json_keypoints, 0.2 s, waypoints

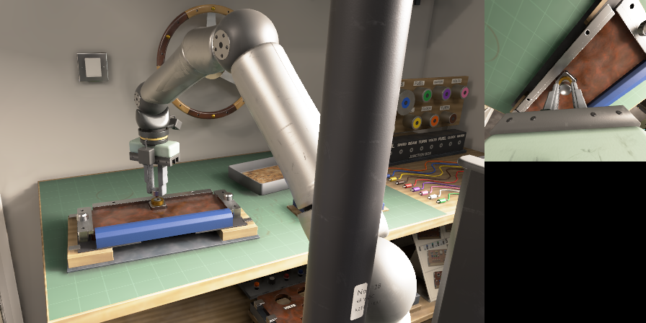R 619 127 944, 0 0 -100, -74 -67 0, 23. Base. Camera -287 352 1333, 84 -43 -32, -44 -90 2
{"arm": {"points": [618.6, 126.9, 1063.9, 634.9, 141.0, 944.0, 603.3, 112.1, 943.9]}, "base": [0.0, 0.0, 0.000]}

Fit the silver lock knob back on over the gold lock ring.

{"arm": {"points": [618.5, 126.8, 1058.9, 626.5, 133.3, 939.0, 611.7, 119.8, 938.9]}, "base": [0.0, -0.2, 0.000]}
